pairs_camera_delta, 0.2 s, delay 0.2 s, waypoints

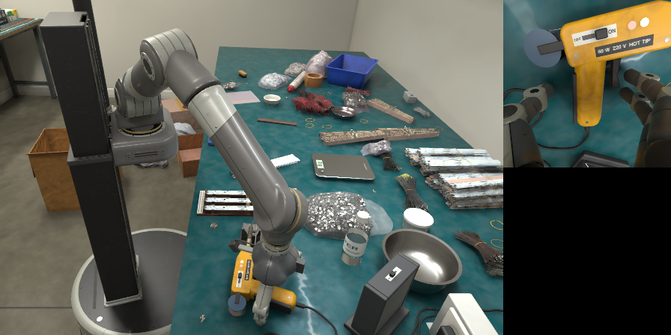R 45 299 832, -3 79 61, 36 -56 75, 105, tips 0 -65 176, 30 63 178, 0 63 178, -30 124 157. Base. Camera 727, 5 -84 -54

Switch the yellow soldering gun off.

position x=-28 y=-35 z=-22 rotation rx=+0.0 ry=-0.2 rz=+0.4 grip=+1 thumb thumb_x=+0 thumb_y=+0 thumb_z=+0 index index_x=+0 index_y=+1 index_z=+0 middle middle_x=+0 middle_y=+1 middle_z=+0 ring ring_x=+0 ring_y=-1 ring_z=+1 | base forward=+0 left=+0 turn_left=+0.0
